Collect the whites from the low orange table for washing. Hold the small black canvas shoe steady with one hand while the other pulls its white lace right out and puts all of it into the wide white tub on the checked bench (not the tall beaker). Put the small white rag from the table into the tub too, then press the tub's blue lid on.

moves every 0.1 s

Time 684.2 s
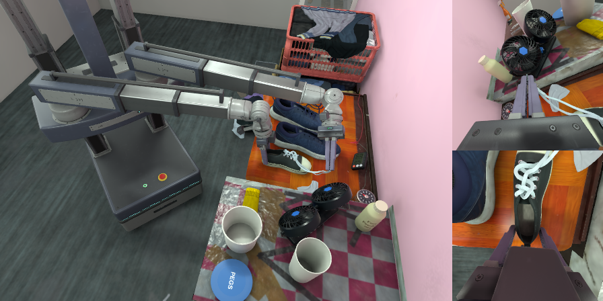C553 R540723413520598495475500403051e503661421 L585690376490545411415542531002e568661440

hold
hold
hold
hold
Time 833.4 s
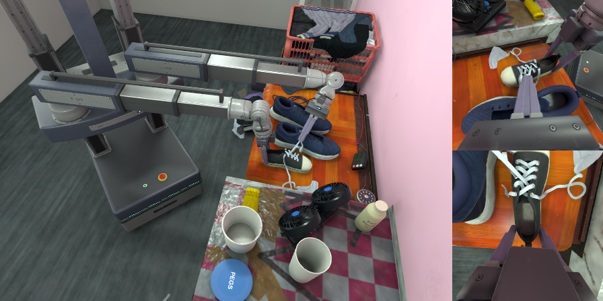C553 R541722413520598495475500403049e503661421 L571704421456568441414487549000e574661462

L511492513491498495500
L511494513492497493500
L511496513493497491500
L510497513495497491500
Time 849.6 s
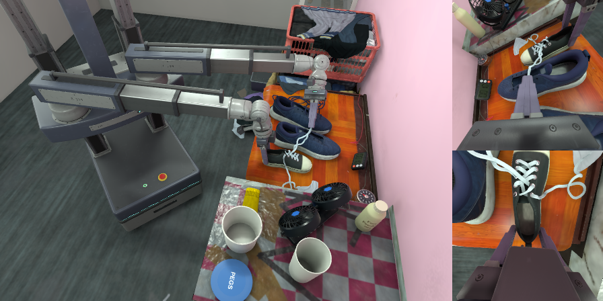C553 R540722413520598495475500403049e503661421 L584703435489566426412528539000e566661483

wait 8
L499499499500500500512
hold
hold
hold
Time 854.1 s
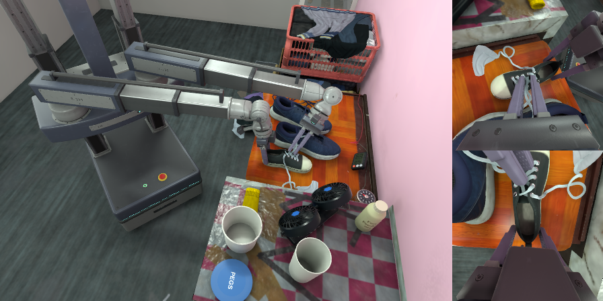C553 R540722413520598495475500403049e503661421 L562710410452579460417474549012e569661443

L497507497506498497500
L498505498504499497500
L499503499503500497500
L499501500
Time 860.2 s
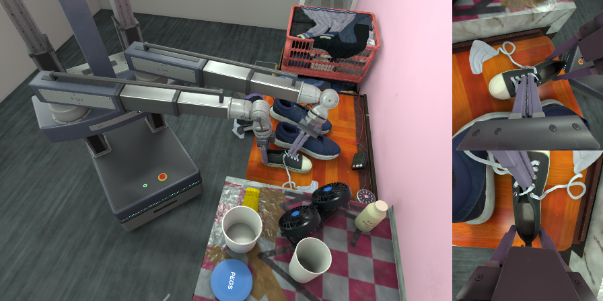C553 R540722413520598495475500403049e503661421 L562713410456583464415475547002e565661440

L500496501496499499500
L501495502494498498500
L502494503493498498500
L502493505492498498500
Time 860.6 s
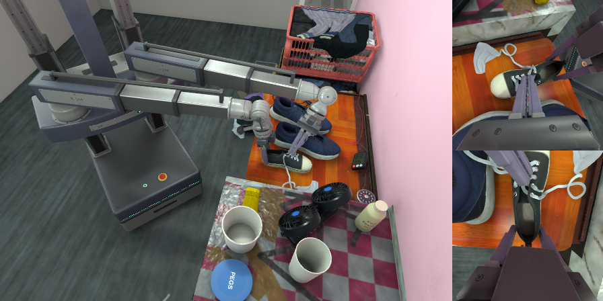C553 R540722413520598495475500403049e503661421 L562712411459581458414480547001e564661445

L502492506492498499500
L503490508492499501500
L505488511493499504500
L506486513493500505500
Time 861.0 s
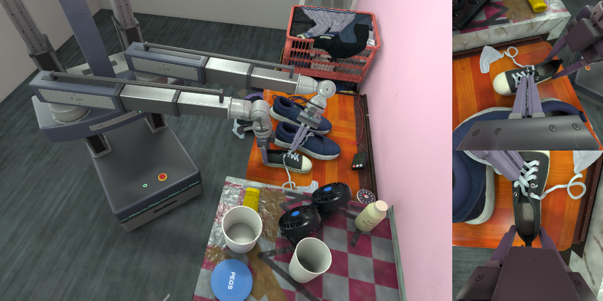C553 R540722413520598495475500403049e503661421 L564708414459575449413484547001e565661452

L506485514493500506500
L505487512494500505500
L504489510496500504500
hold
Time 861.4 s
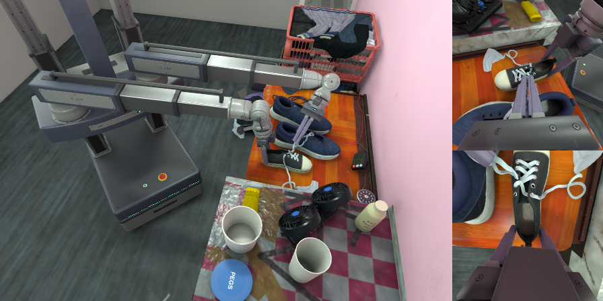C553 R540722413520598495475500403049e503661421 L566704419454568443414482548001e570661460

L500496502499500501500
L499498500
hold
hold
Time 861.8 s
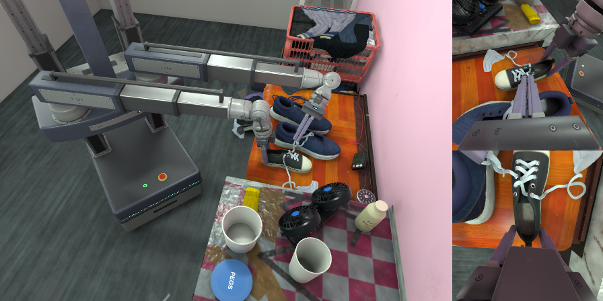C553 R540722413520598495475500403049e503661421 L566703419453567442414482548001e571661461

hold
hold
hold
hold
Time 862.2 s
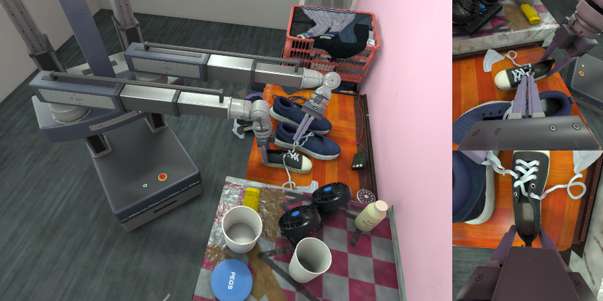C553 R540722413520598495475500403049e503661421 L566703419453567442414482548001e571661460

hold
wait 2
L499498504497498497500
L499497510494495493500
L499495520490490487500
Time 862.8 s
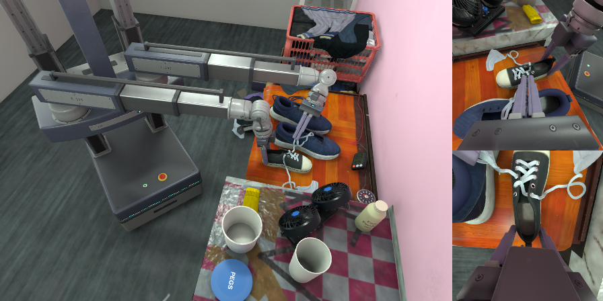C553 R540722413520598495475500403049e503661421 L566703422460566437411489545001e568661464

L498492526487486483500
L497491533488483479500
L497492537491482478500
L496494544495480479500
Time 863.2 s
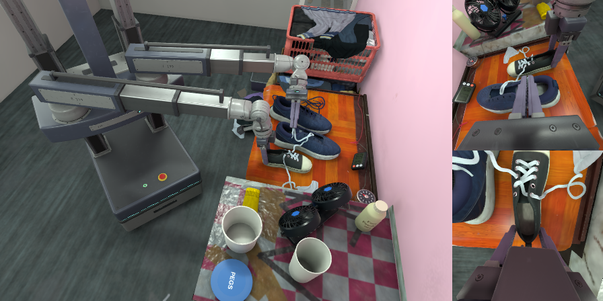C553 R540722413520598495475500403049e503661421 L565700435494562422405521523001e547661483

L494496548499478481500
L492498552503477482500
L492499550505478484500
L494498541505482487500
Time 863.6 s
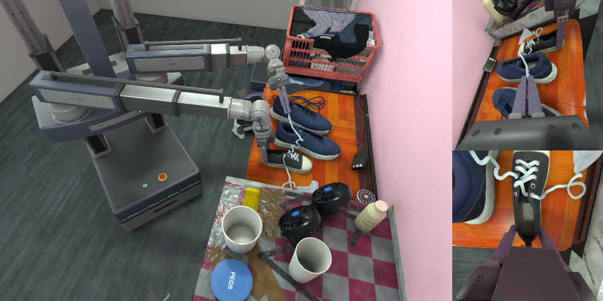C553 R540722413520598495475500403049e503661421 L563700455532561428410543496001e520661498

L496498528504488491500
L499498513502494496500
L500499504
L500499500
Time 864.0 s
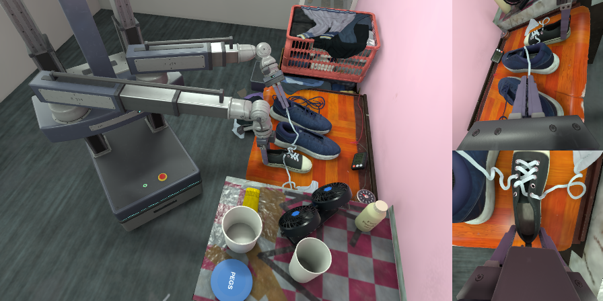C553 R540722413520598495475500403049e503661421 L562699461541561432413548490001e512661501

hold
hold
hold
hold
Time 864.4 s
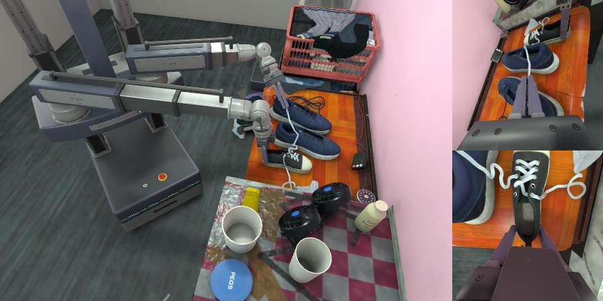C553 R540722413520598495475500403049e503661421 L562699461541561432412547490001e512661501

L499499498
hold
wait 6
L499498500500500500511
hold
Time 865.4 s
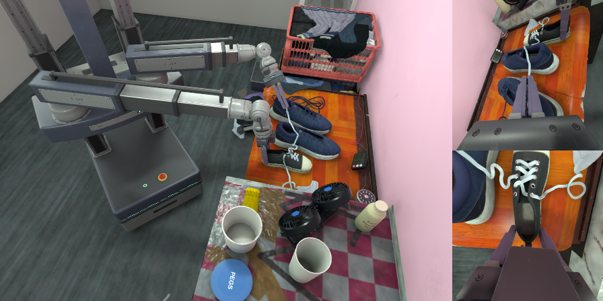C553 R540722413520598495475500403049e503661421 L562699460540561432412547490001e512661500

hold
L500499499
hold
hold
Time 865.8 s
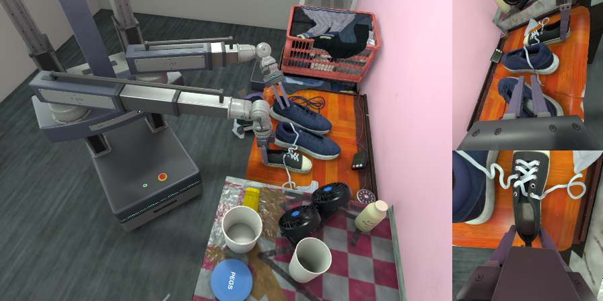C553 R540722413520598495475500403049e503661421 L562699460540561432412547490012e512661500

hold
hold
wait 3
L502495493497503501511
L505492483494508504500
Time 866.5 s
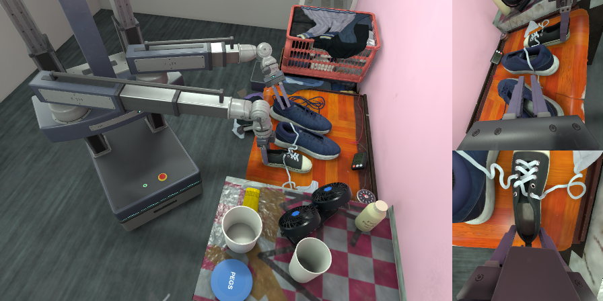C553 R540722413520598495475500403049e503661421 L563699459538560429412546491012e513661500

L510492465491515511500
L513494450492521517500
L515497440495524522500
L514501438500524523500
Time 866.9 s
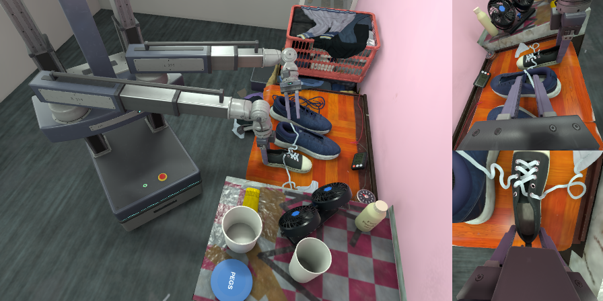C553 R540722413520598495475500403049e503661421 L568698439503558418404524514023e536661493

L511507441506522522500
L506513447512520520500
L502518452518518516500
L501520458520515511500
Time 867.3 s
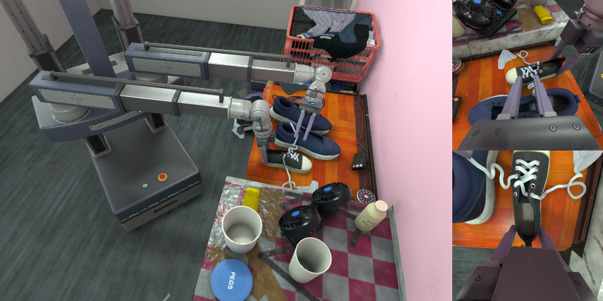C553 R540722413520598495475500403049e503661421 L570703419466567434409494541023e564661468

L500516468517511506500
L500510479512507503500
L499505490506504501500
hold
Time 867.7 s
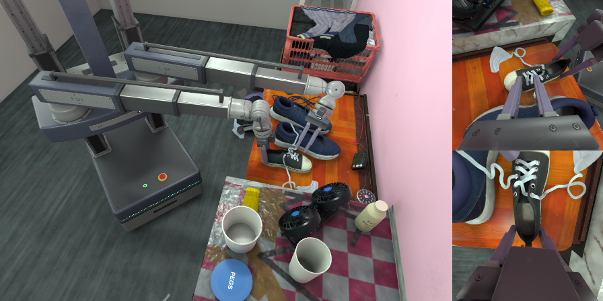C553 R540722413520598495475500403049e503661421 L570708411458574448413484547023e572661450

L499499500500500500500
hold
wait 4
L501499501
hold
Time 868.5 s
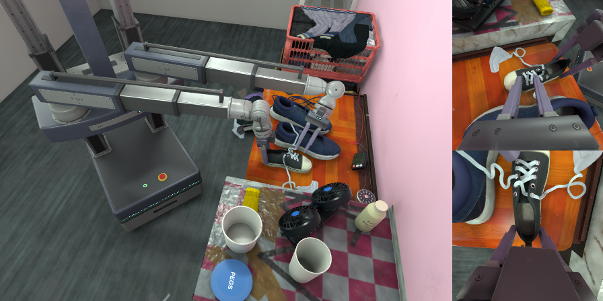C553 R540722413520598495475500403049e503661421 L570708411458574448413484547023e572661450

L500499500
hold
hold
L499500499502499500489
L498503498503497499500
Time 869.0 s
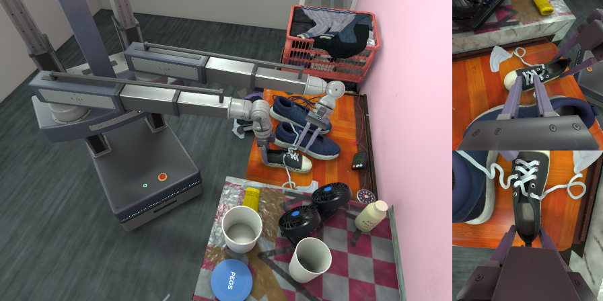C553 R540722413520598495475500403049e503661421 L570708411458574448413484547023e572661450

L497506496505494498500
L496508494507493498500
L496509494508493498500
L497509495508494497500
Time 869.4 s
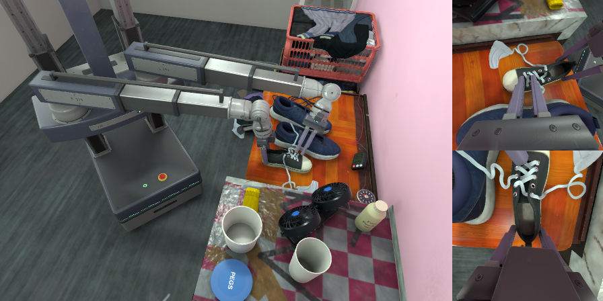C553 R540722413520598495475500403049e503661421 L569711409464580451409482538012e568661447

L497508497507496496500
L498507497505498496500
L498504498504500497500
L499503499503500498500
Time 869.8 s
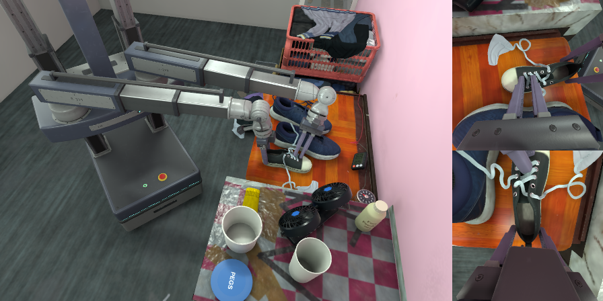C553 R540722413520598495475500403049e503661421 L568714408470585456407484533012e564661443

hold
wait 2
L500499500500500500487
hold
hold
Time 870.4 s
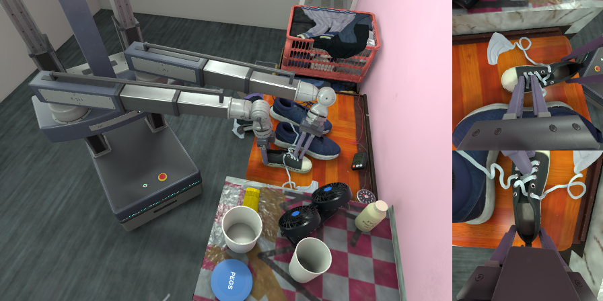C553 R540722413520598495475500403049e503661421 L569715408470586458407484533012e563661443

L499499500
hold
hold
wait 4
L500498500499500500500
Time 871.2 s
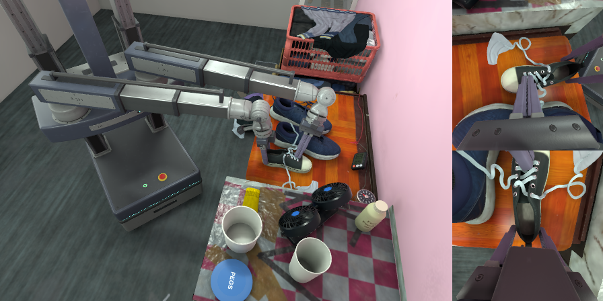C553 R540722413520598495475500403049e503661421 L568715408470585458407484533001e563661443

L501497501498500501500
L501495502497500502500
L502494503497500502500
L503496506
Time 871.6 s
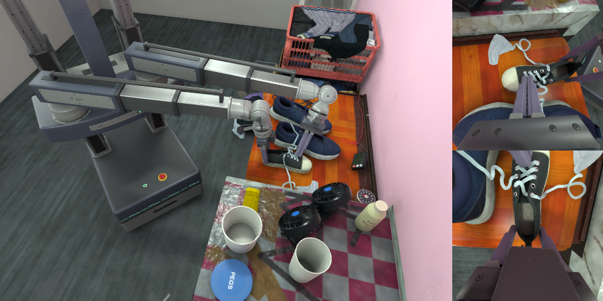C553 R540722413520598495475500403049e503661421 L569713409468583454407483533001e565661445

L505497508499500501500
L504498508
L504498506
hold
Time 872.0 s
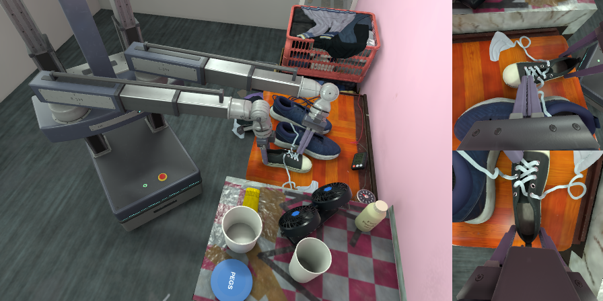C553 R540722413520598495475500403049e503661421 L571713412468583454407482534001e567661448

hold
L500499501
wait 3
L501499500500500499512
hold
L500499501
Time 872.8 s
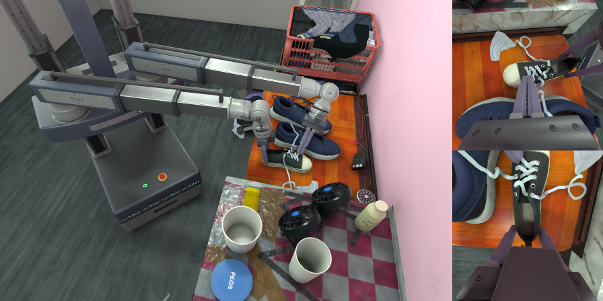C553 R541722414520598495476500403049e503661421 L571713412468583454407483534001e567661448

L500499501
hold
hold
hold
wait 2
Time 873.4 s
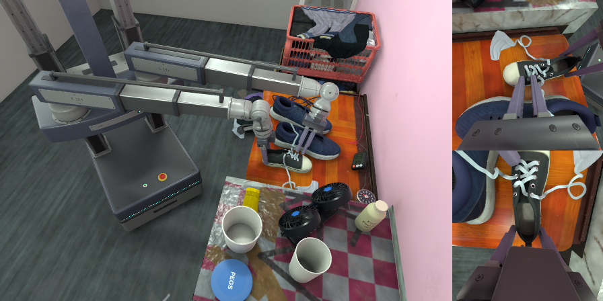C553 R541722413520598495475500403049e503661421 L571713412468583454407483534012e567661448

hold
L499499499
hold
L499499499
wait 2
R499499499500500500490 L500497500499501501509
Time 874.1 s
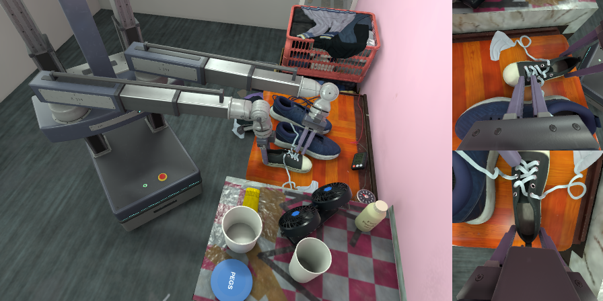C553 R541722413520598495475500403049e503661421 L571713412468583454407483534012e567661448

L500494500497501502500
L500491501495502503500
L500490501494503503500
L499490499494504503500
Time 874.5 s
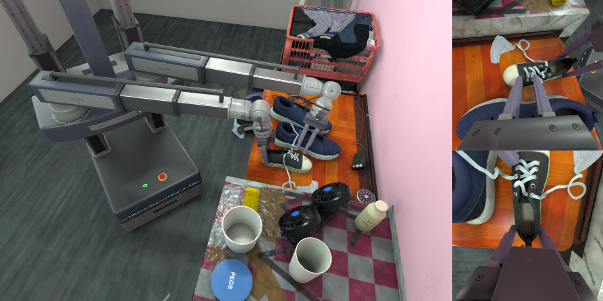C553 R541722413520598495475500403049e503661421 L571711412464579450409482537021e569661450

L498491497495505503500
L497493496497505502500
L497495496498504501500
hold
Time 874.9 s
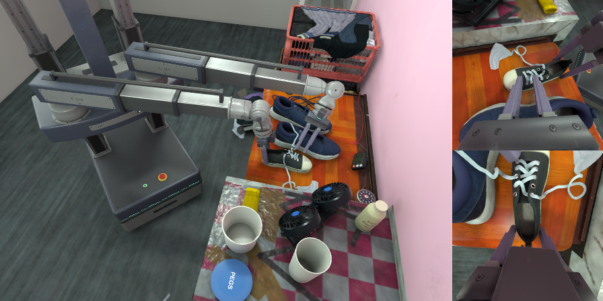C553 R541722413520598495475500403049e503661421 L570708411459575449412482544021e572661450

L499498499499501500500
hold
hold
hold
L498501498502501499491
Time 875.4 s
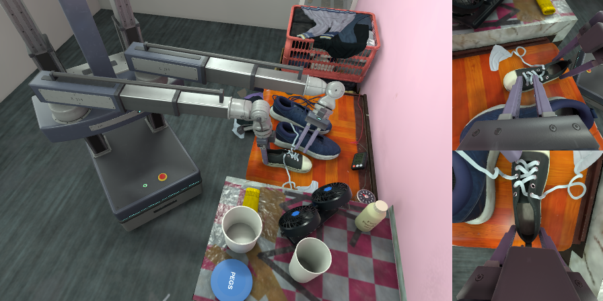C553 R541722413520598495475500403049e503661421 L570708411458575448412482545021e572661450

L496505496504502498500
L494509493506504496500
L493511491508504495500
L494511492508503495500
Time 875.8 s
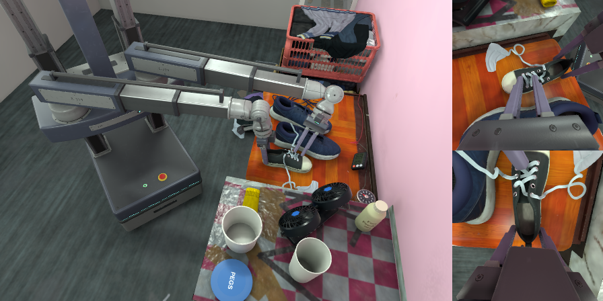C553 R541722413520598495475500403049e503661421 L568711409460580456414482547014e569661444

L496509495507502495500
L497506498504501496500
L498503499503500497500
L499501500
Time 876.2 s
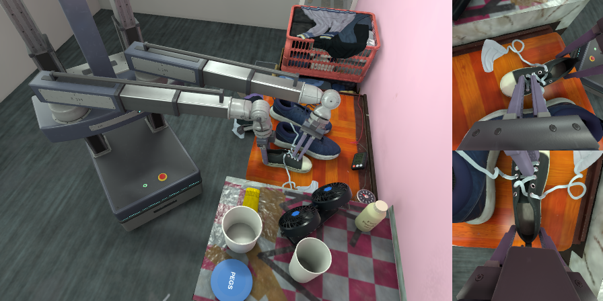C553 R541722413520598495475500403049e503661421 L567715408464585462413484547012e566661439

hold
hold
L500499500
L501499501
hold
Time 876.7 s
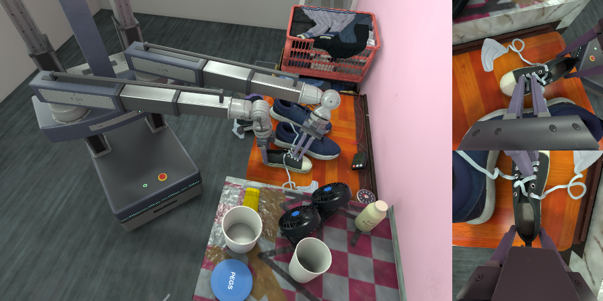C553 R541722413520598495475500403049e503661421 L567715408464585463413484547012e566661439

hold
hold
L499499500500500499487
hold
hold
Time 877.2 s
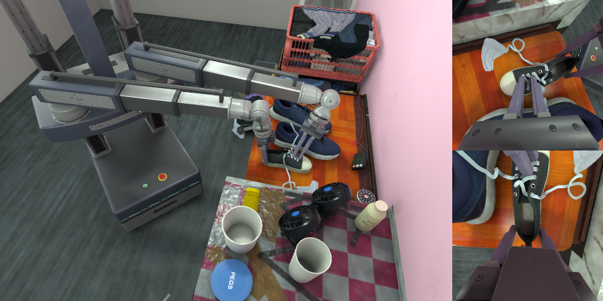C553 R541722413520598495475500403049e503661421 L567715408464586462413484547012e566661440

hold
hold
hold
hold
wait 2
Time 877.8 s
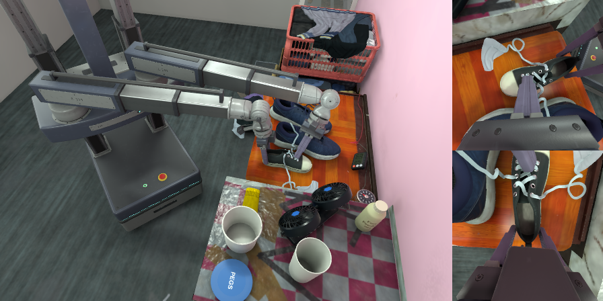C553 R541722413520598495475500403049e503661421 L567715408464586463413484547000e566661440

L500497500499500501500
L501496501
L501495502498500502500
L501495503498500502500
